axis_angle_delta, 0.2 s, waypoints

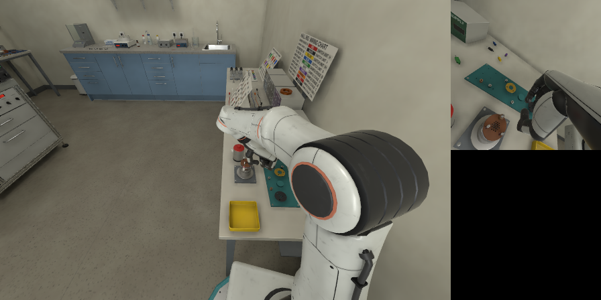R 546 130 127, 2 -4 -100, 19 -98 4, 6, tips 24 47 155, 25 87 157, 9 61 106, -14 57 94, -30 56 84. Camera 22 176 682, 72 17 -68, 23 -97 0

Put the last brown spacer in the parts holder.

position: 1.9 3.2 0.2; rotation: 0.84 0.49 0.25 0.2; gripper: 0.7; thumb: 0.0 0.0 0.0; index: 0.0 0.0 0.0; middle: 0.0 0.0 0.0; ring: 0.0 0.0 0.0; little: 0.1 0.0 0.0
